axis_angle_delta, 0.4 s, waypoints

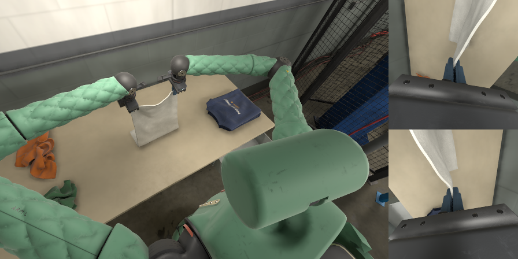R 729 -158 1143, 26 0 -97, 97 0 26, 3. L 728 89 1144, 26 0 -96, -96 -1 -26, 3. Base. Camera 113 201 1828, 43 -38 -82, -56 -83 9

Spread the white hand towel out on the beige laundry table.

right position: -5.3 0.0 -5.1; rotation: -0.12 0.86 0.50 0.9; gripper: 0.1
left position: -5.4 0.0 -5.1; rotation: -0.08 1.00 -0.01 0.7; gripper: 0.0
base: 0.0 0.0 0.0
